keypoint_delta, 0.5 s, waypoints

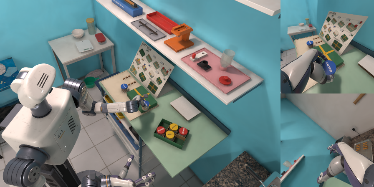R 14 820 345, 68 -3 73, 73 -8 -68, 96, tips 15 -12 123, 21 106 124, 4 106 125, -13 107 122, -28 104 102. L 44 1118 929, 57 80 21, 34 1 -94, 34, tips 15 -13 125, 15 -80 125, 6 -45 62, -10 -43 56, -22 -42 51. Camera 1248, 1 74 68, 100 -1 0

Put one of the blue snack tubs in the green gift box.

R500500500500499500500499500 L636503390496500502512501474t500487498i501512499m500501501r500500500l501501501
